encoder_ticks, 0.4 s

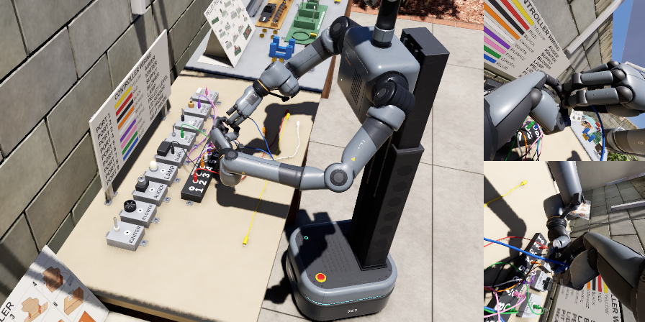R joints 36 24 -48 123 6 -91 1, 538 -9 247, 48 -37 -79, 60 80 -1, 25, tips 17 26 124, 25 67 124, 6 68 125, -13 40 67. L joints 35 29 -30 74 141 -64 -10, 546 -26 225, -60 -80 4, -78 58 -22, 0, tips 17 -34 107, 25 -55 109, 6 -45 64, -14 -43 56. Torso joints 743. Base. Camera 821 1434 1361, -16 -73 -66, -98 19 3
2458,2321,1498,3446,2116,1017,2055,25,17,26,124,25,67,124,6,68,125,-13,40,67,2450,2378,1712,2885,3648,1318,1929,0,17,-34,107,25,-55,109,6,-45,64,-14,-43,56,743,0,0,2048

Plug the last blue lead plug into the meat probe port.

2452,2323,1493,3445,2110,1025,2057,25,17,26,124,25,67,125,6,67,125,-13,41,67,2450,2377,1712,2885,3648,1318,1928,0,20,-44,103,24,-46,103,6,-45,64,-14,-43,56,743,0,0,2048
